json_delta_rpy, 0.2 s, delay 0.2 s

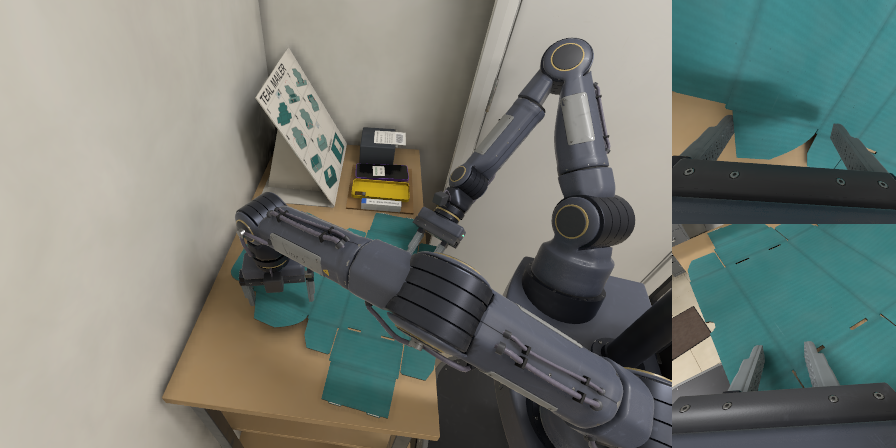R 381 -111 17, 32 71 -63, 91 -42 -1, 45. L 630 109 56, -3 -1 -100, -92 -39 3, 110. Base. Camera 387 474 680, 23 -68 -70, -95 -33 0

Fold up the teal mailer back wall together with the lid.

{"left": {"position": {"x": -13.5, "y": 1.5, "z": 24.3}, "rotation": {"roll": -0.7, "pitch": -0.3, "yaw": -2.0}}}
